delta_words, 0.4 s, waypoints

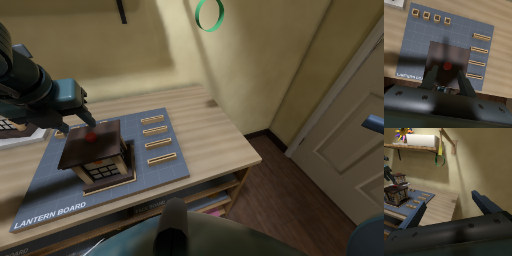R 322 131 199, -57 7 82, 77 -33 56, 110. L -269 238 258, -12 92 36, 95 -1 32, 48. Base. Camera 477, 0 69 72, 100 0 0

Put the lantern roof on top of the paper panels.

R right 0 L right 2 up 40 near 6 tipaway 0 B500500500
